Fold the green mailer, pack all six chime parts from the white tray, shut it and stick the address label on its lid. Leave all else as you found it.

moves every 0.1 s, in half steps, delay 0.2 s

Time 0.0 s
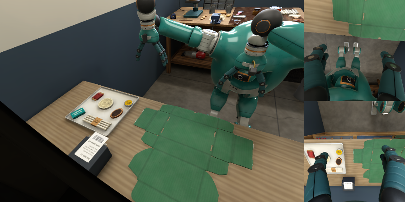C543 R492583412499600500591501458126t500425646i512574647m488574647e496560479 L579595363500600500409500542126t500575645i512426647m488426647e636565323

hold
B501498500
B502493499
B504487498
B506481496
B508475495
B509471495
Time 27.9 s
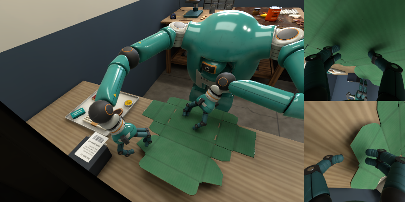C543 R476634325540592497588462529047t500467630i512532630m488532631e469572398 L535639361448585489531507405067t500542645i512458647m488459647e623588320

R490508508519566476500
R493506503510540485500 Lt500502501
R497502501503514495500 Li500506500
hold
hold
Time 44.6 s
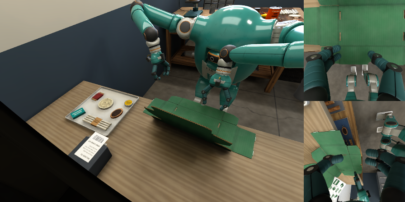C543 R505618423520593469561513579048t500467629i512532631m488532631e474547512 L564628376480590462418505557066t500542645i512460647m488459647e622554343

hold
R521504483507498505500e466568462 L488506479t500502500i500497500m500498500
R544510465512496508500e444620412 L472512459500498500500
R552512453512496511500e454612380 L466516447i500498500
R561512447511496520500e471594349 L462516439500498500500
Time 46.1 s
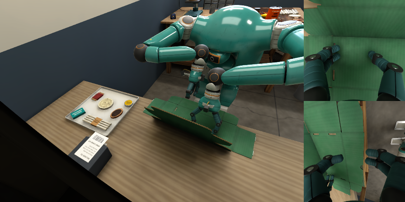C543 R544638397478592466549540577048t500467629i512532631m488532631e484584431 L547639350481590461416506554069t500543645i512457647m488457646e622563342

hold
L504522498t500502501
Lm500502501
Lt500503502
R497502498 Lm500502502
R496502495 Lt500503501m500503502
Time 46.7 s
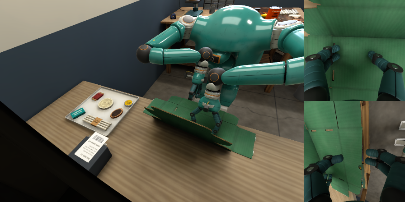C543 R544638397478591466550541577048t500467629i512532631m488532631e484584431 L546639350481590461416505554069t500543645i512457647m488456646e622563342

R496502495
Lt500504500
hold
hold
R496532495
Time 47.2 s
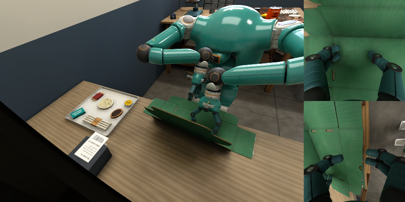C543 R544639397478591466550541577048t500467629i512532631m488532631e484584431 L547639350481590461416506554069t500543646i512457647m488457646e622563342

R494558488
R482542473
R474508460 Lt500504501
R478470465e487466505
R485444475e488452499
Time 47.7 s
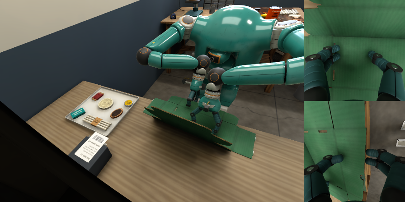C543 R541646393477591466549541577048t500467629i512532631m488532631e483589433 L547639350481590461416506554069t500543645i512457647m488457647e622563342

R482436470 Lm500503501
R475442458i500497499 Lt500504500
R468458444i500495499m500496498 Lt500504500
R462476435m500495498 Lm500502501
R459498433i500494498m500494498
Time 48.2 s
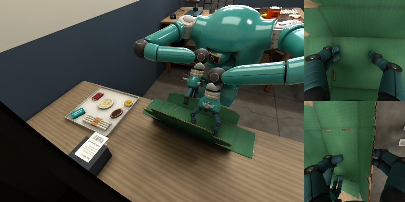C543 R536633385477591466549541577051t500467629i512536632m488536632e480579434 L547639350481590461416505554070t500544646i512457647m488457647e622563342

R467514443498500499500
R496502492i500494498m500494498e499496502
R526484543i500494499m500494499e497490501
R536480564e502490497 Lm500501501
R528480561501502498500
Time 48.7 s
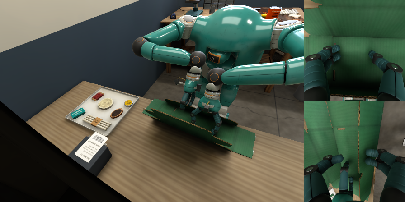C543 R531632377478591466549541577047t500467629i512531630m488531630e480577435 L547639350481590461416506553070t500544646i512457647m488458646e621563342

R509466547503512492500i500500501m500500501
R488452535504522483500i500503501m500503501
R473460535508538471500
R467478538511552459500 Lt500503500
R463488540512558455500
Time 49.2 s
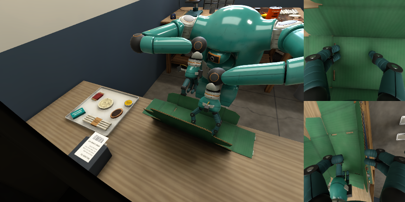C543 R534622390483593469562535571046t500467629i512530630m488530630e477572438 L547639350481590461416506553070t500544646i512457647m488458646e621563342

R463488540512558455500i500501500e462490597
R463486540510558454500 Lm500500502
R463488540510558454500
R455500544512556455500
R447514548511556456500
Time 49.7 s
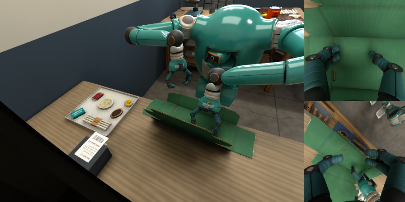C543 R524617404515597481597489521048t500467629i512532630m488532630e465570470 L547639350481590461416506553070t500544645i512457647m488457647e621562342

R439528553509556455500
R432536555510556454500 Lm500500501
R431540557512558455500
R435538552509554460500
R457524531504534476500
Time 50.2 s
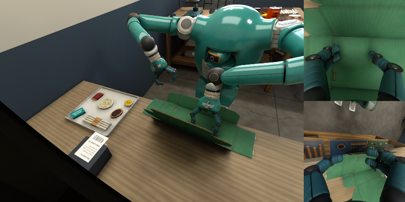C543 R509624418541588475584453473048t500467629i512532630m488532630e467561500 L546639350481590461416506553070t500544645i512457647m488457647e621562342

hold
R498502499501500498500
hold
Lm500499501
hold
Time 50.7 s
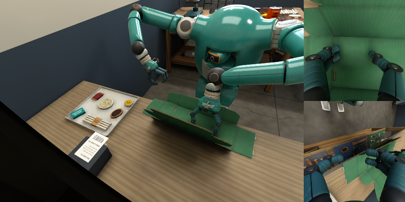C543 R502628424548582469569443456048t500467629i512532630m488532630e472552511 L547639350481590461416506553070t500544645i512457647m488457646e621562342

hold
R501500498
Lt500503501
hold
R499502497
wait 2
Rt500504503i500499503m500499503 Lt500503500
Rt500520510i500496511m500495511
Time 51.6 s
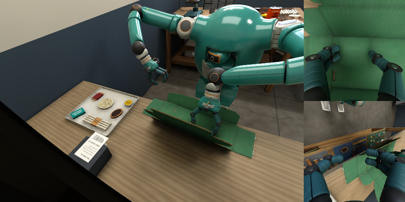C543 R503628424548582469569443456048t500467629i512532630m488532630e472552511 L546639350481590461416505554070t500544646i512457647m488457646e621563342

Rt500540512i500489520m500485521 Lm500499502
Rt500555505i500480521m500481521
Rt500557491i500479514m500480514
Rt500538488
Ri500489500
